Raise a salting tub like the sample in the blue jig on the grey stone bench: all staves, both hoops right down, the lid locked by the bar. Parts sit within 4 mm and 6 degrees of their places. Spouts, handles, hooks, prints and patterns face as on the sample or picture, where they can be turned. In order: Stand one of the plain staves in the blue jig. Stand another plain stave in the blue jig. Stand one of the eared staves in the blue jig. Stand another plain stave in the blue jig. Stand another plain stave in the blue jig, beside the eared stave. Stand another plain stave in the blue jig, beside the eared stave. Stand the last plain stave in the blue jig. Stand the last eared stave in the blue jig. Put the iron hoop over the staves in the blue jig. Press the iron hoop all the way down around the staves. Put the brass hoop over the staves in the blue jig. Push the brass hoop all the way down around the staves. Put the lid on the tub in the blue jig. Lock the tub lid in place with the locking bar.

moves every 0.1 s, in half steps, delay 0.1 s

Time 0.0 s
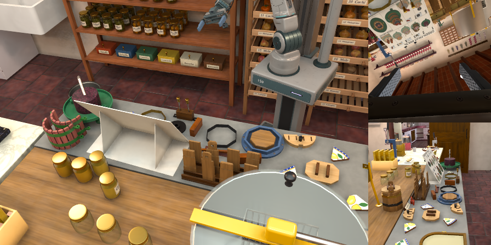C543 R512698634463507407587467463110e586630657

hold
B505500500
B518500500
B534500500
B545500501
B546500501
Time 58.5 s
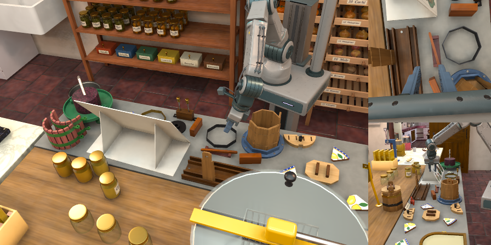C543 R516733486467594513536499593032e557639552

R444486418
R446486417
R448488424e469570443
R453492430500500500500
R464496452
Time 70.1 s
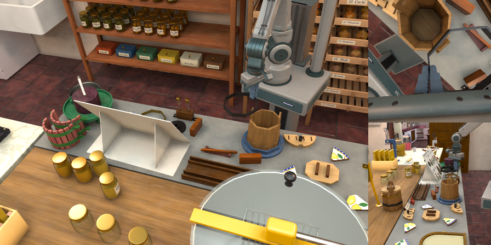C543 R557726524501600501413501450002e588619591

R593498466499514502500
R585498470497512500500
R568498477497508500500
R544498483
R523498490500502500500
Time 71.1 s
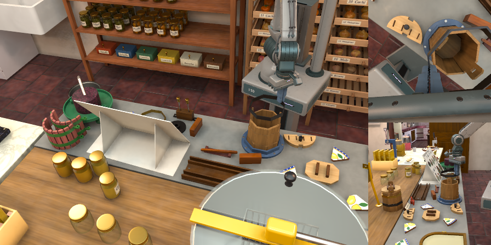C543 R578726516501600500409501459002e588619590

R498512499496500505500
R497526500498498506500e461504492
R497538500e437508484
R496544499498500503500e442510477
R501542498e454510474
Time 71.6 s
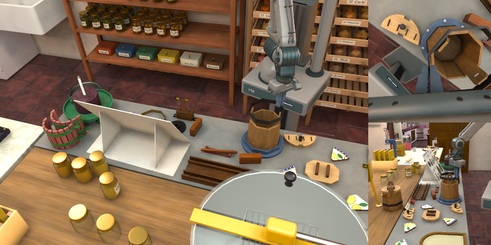C543 R577734516498600499409497458002e577621586

R502534501e467510477
R500526500e479508481
R499518502e487506487
R500510500e495504493
Re500502497
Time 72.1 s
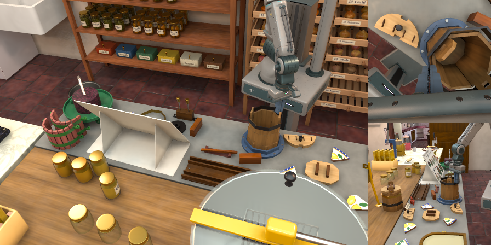C543 R578742516497600498409497458002e570623581

R500498500
R500498500
hold
hold
R502498501498500499500
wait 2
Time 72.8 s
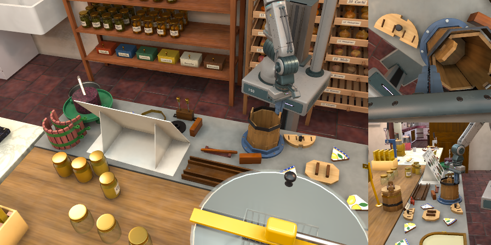C543 R578742516498600498409498458002e569623581

hold
R499498502499498502500
hold
hold
R498498499
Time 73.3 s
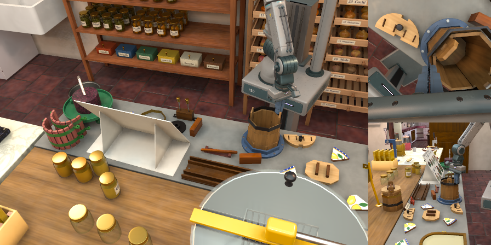C543 R578742517498600498409498458002e570623582

hold
hold
R500500500500500500524
hold
hold
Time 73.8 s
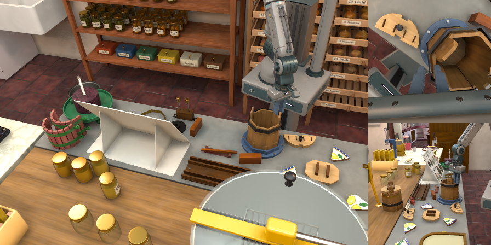C543 R578742516499600498409498458026e569623581

hold
hold
hold
R500498500
R500496500
R500496500
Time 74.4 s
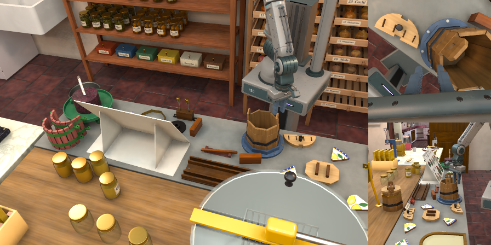C543 R578742516498600498409498458026e570623582

hold
hold
R494496501498500499514
R486492502498500496500
R473490505497500495500
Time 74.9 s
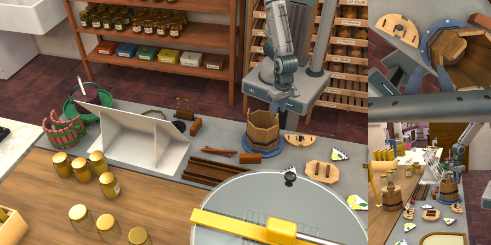C543 R577741516499600497409498458040e570622583

R464492504495500493500
R468496505497500495500
R479502504498500496500
R492522501
R497544500
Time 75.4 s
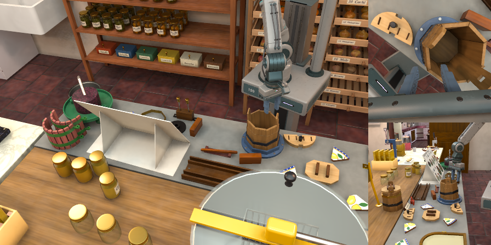C543 R570740517504600494409501458040e567623586

R498560499
R500566500
R498552499
R497534498
R500524500497500500500
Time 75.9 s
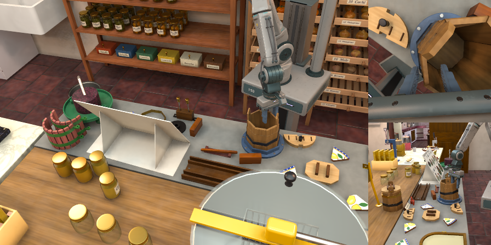C543 R570755517504600494409501458040e558628575

R502520501
R500520500
R498520499
R498520499
R496522499
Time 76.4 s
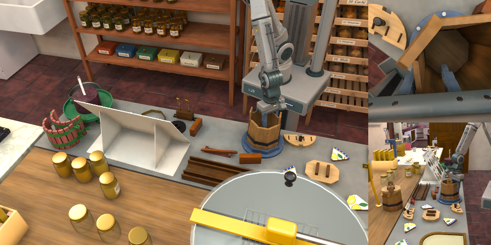C543 R571761518504600494410501457041e556630571

R497522498
R497520498
R496522499
hold
R496516499
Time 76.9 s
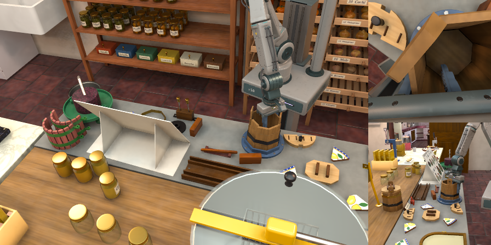C543 R571763518505600494410502457041e555631569

R497506500
R502484501
R505456504
R506428505
R503416505
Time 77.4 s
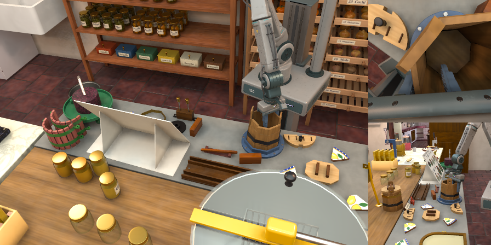C543 R572756518504600494409501458040e561627577

R500426500
R500442500
R500468500503500500500
R500488500
hold
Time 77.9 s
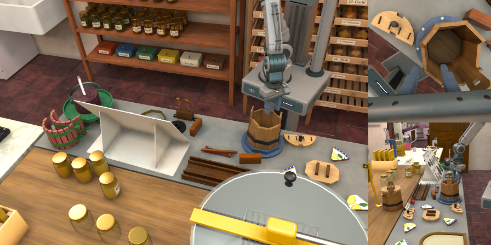C543 R572741518503600494409501458040e570622586

hold
hold
hold
R492492494
R480480484502500501500
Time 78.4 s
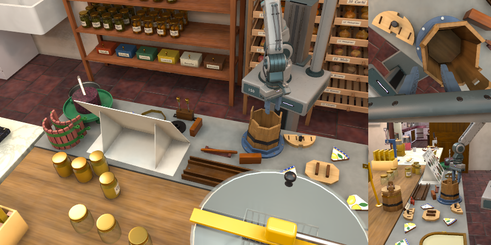C543 R572741518504600494409501458040e570622586

R457472467503500502500
R441472452506500502500
R434490448506500502500
R439512452506500502500
R457520464505500504500
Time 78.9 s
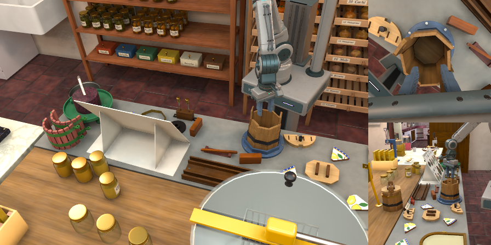C543 R558736508502600498409501458040e557628579

R474520477
R489530491
R496546499e472520481
R498562499
R500568500
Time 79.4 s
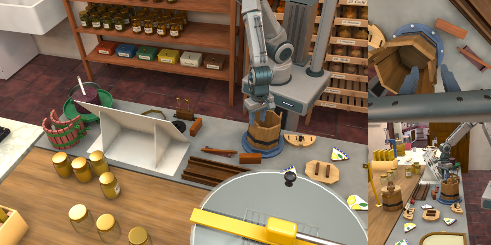C543 R553744503501600500409501457040e550632574

R503562500
R503550502
R502536501
R502526501
R500520500
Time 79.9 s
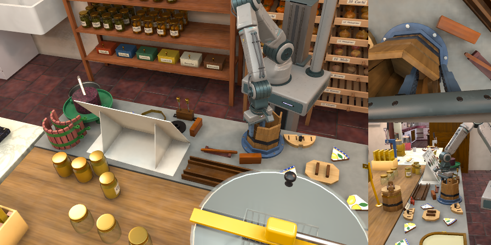C543 R553760504500600500409501457040e545639565

R500518500
R497520500
R497520500
R499520502
hold
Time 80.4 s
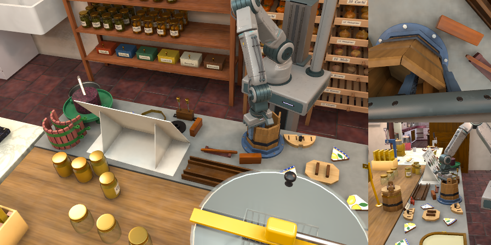C543 R553763503499600500410499457040e545639563

R502512501
R502502501
R499478502
R496452499
R496428499500500497500
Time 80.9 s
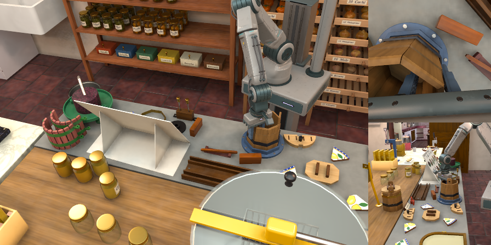C543 R553760503500600500410500457040e546637566

R498418499e517470546
R502426501
R502444501
R501470498
R500490500
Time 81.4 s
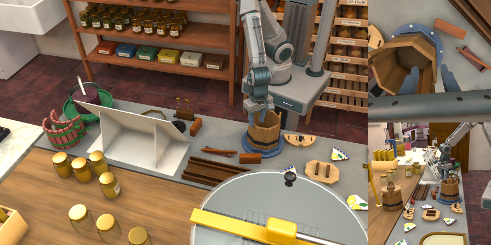C543 R552742503501600500409500458040e551631575

hold
hold
R502492504500492500500
R502480507500480500500
R505468514500460500500
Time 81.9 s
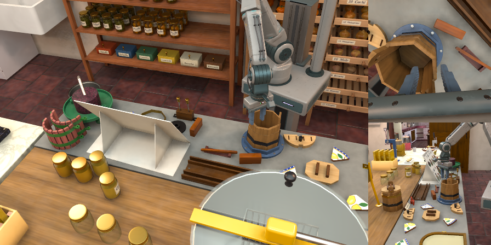C543 R552740504501600500411501453040e552630577

R507462521500444500500
R509460525502434501500e502492540
R510464526502432501500
R509476525501434498500
R508486522501436498500
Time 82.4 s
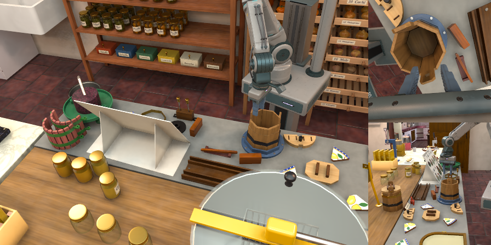C543 R555730509501600500449500414040e552628587

R508496522500436500500
R507504523500434500500
R507514523500434500500
R507524523501436498500
R509534525501438498500
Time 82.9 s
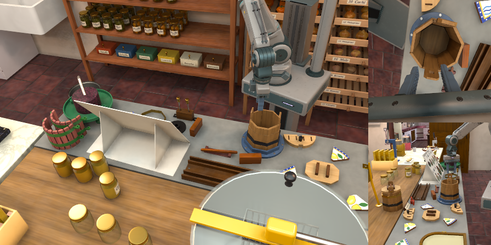C543 R557731515501600500509500400040e545631593

R509540525500446500500e455526505
R507536521499466502500
R506530515500484500500
R504534508
R500546503
